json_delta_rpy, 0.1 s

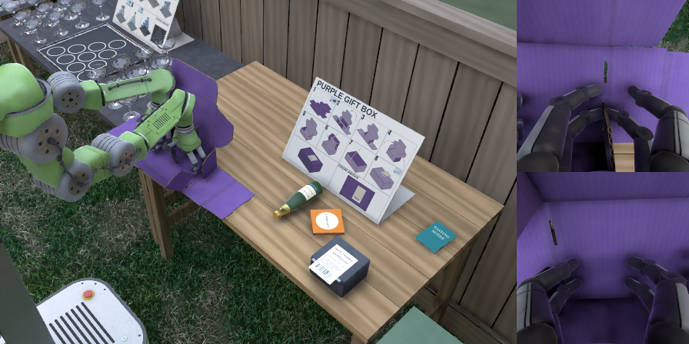R 561 -48 796, 1 1 -100, -6 100 1, 69, tips 18 -42 145, 18 43 145, -18 42 144, -18 -42 145. L 536 115 794, -22 6 -97, -6 100 7, 37, tips 19 43 145, 18 -10 146, -18 -5 139, -18 9 140. Base. Camera -181 -1188 2033, 49 53 -69, 73 -68 0

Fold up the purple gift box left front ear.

{"right": {"position": {"x": -1.8, "y": 0.5, "z": 22.3}, "grip": 0.39, "thumb": {"thumb_x": 0.0, "thumb_y": 4.7, "thumb_z": -4.7}, "index": {"index_x": 0.0, "index_y": -3.1, "index_z": -3.2}, "middle": {"middle_x": 0.0, "middle_y": -3.9, "middle_z": -2.6}, "ring": {"ring_x": 0.0, "ring_y": 3.1, "ring_z": -3.3}}, "left": {"position": {"x": 0.7, "y": -0.1, "z": -0.5}, "grip": 0.34}}
